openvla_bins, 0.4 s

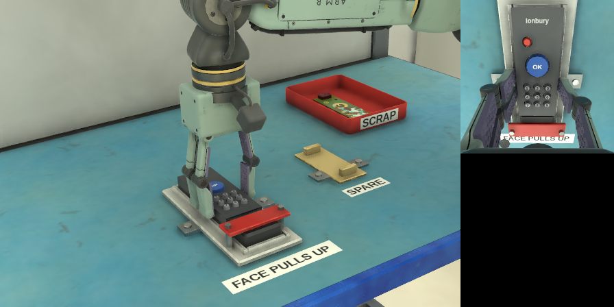R -7 49 835, 4 90 43, 86 -25 44, 55. Camera 1319, -5 -90 -43

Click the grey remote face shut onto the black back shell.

128 125 126 128 128 128 130
